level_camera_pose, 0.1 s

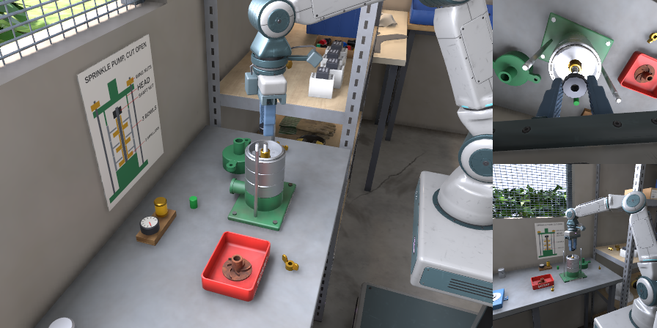R 45 420 760, 0 100 0, 15 0 -99, 31. Base. Camera 629, 0 56 83, 100 -1 0
R511605440500600500515500401031 B500500500

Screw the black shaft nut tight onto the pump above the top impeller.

R511609440500600500515500401000
